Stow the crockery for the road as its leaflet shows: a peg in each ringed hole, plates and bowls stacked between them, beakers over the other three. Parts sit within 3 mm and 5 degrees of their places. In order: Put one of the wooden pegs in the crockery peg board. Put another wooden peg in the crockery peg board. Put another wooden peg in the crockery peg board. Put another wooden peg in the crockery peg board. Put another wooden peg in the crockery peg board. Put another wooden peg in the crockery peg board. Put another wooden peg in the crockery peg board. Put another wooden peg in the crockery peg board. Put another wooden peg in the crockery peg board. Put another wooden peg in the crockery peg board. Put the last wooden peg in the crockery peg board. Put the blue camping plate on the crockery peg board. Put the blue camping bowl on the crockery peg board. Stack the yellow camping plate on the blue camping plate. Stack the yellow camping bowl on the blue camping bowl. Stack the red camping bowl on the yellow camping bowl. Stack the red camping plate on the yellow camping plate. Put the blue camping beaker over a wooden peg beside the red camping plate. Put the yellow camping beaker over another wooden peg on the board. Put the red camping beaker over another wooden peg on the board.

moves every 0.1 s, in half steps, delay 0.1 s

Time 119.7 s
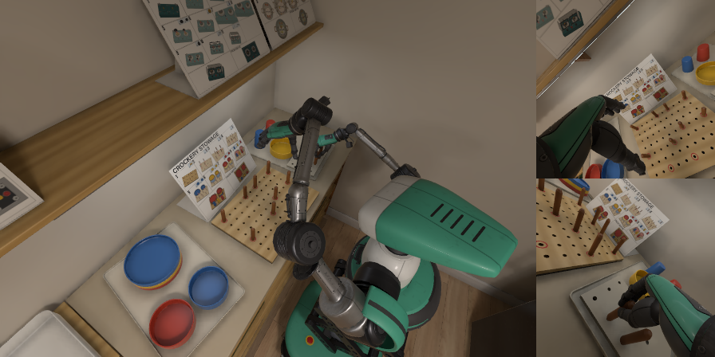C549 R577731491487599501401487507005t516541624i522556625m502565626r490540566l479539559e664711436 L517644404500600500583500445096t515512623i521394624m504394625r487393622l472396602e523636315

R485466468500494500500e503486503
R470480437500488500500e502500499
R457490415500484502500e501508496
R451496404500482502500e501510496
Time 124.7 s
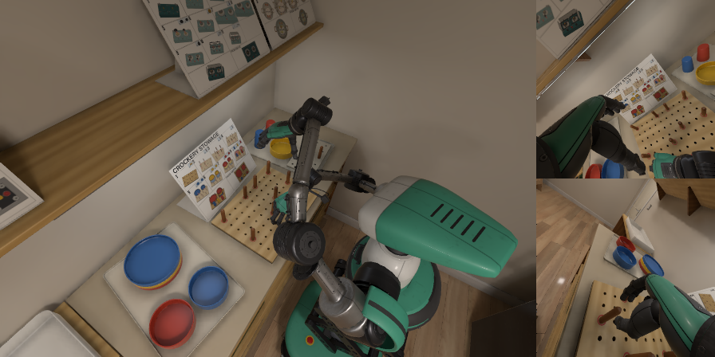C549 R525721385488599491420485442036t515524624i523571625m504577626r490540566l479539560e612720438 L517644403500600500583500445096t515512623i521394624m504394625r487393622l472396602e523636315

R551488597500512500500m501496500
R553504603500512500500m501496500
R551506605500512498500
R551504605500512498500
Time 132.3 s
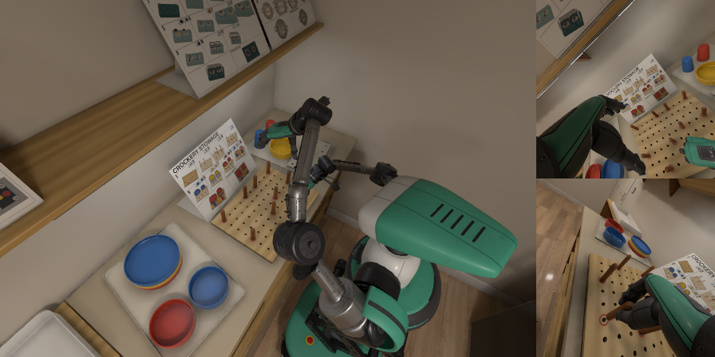C549 R539729408486599493411485456009t516536625i522559626m503560626r490540566l479539560e642715442 L517644403500600500583500445096t515512623i521394624m504394625r487393622l472396602e523636315

hold
R499504498503500495500
R499506496505500489500
R499508496
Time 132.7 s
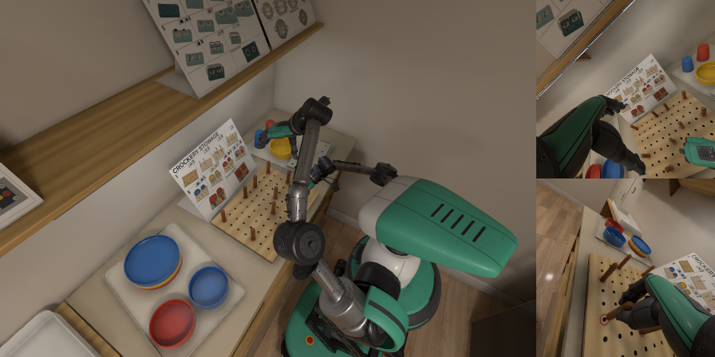C549 R539729408487599494411486456009t516536625i522559626m503560626r490540566l479539560e641715442 L517644403500600500583500445096t515512623i521394624m504394625r487393622l472396602e523636315

R500510498
R500512500
R502514500
R500516500
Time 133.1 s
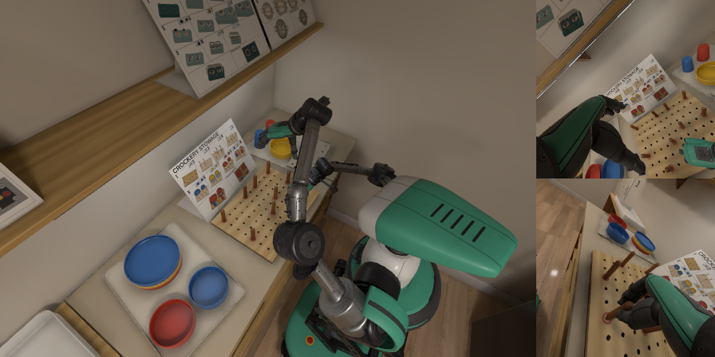C549 R539731407491599495411490456009t516536625i522559626m503560626r490540566l479539560e640716442 L517644403500600500583500445096t515512623i521394624m504394625r487393622l472396602e523636315

R500514500
R500508500
hold
hold
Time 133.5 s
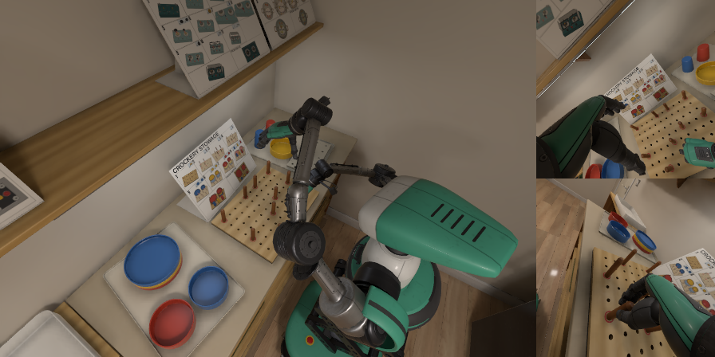C549 R539734407491599495411489456009t516536625i522559626m503560626r490540566l479539560e641716441 L517644403500600500583500445096t515512623i521394624m504394625r487393622l472396602e523636315

hold
Rt499509497i499496499m501494498
R500500500t500503499i500499499m500498499
Rt500499500i500501500m500501500
Rt500499500i500501500
Rt500498500i500502500m500502500
R500492500t500498500i500503500m500502500
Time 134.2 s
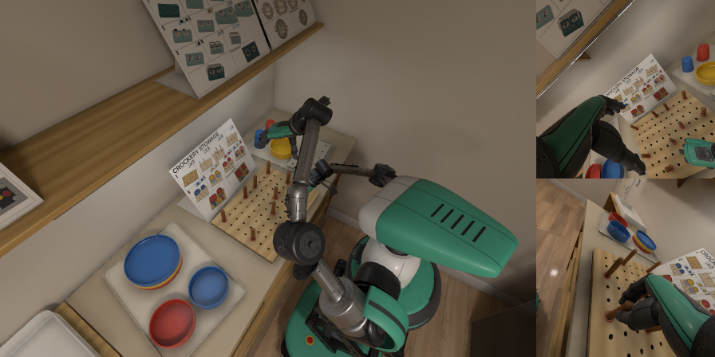C549 R539734407491599495411489456012t517535625i522560626m503562626r490540566l479539560e641716441 L517644403500600500583500445096t515512623i521394624m504394625r487393622l472396602e523636315

R501460502t500493500i500506500m500506500
R504428509t499489499i501510500m501511500
R511430538500504500500t499489499i501509500m502510500
R522454569500510500500m503505500
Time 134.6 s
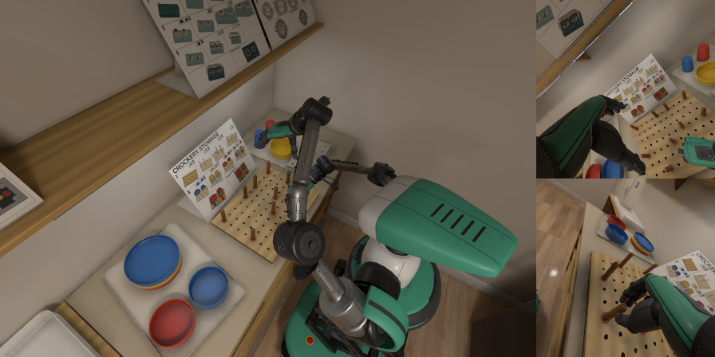C549 R540726408490599495411489456024t516528625i522566626m503568626r490540566l479539560e639715443 L517644403500600500583500445096t515512623i521394624m504394625r487393622l472396602e523636315

R531478594500514500500i501502500m502500500
R535494603500514500500
R534500605500516500500
R534502605500516502500
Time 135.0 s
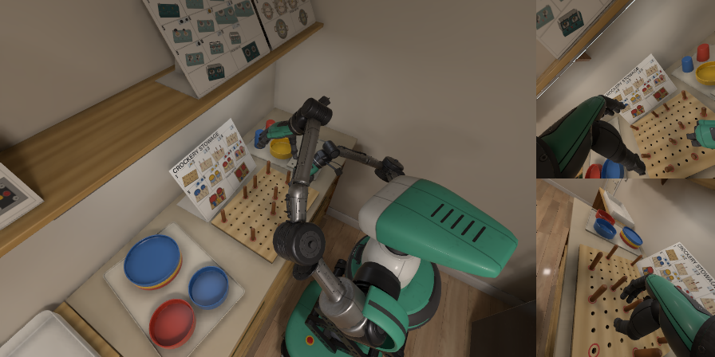C549 R545720426490599496407489464036t515521624i523572626m506573626r490540566l479539560e648707443 L517644403500600500583500445096t515512623i521394624m504394625r487393622l472396602e523636315

R534500605500516502500
R534500605500516500500
R534502605500516500500
R535502603502516500500
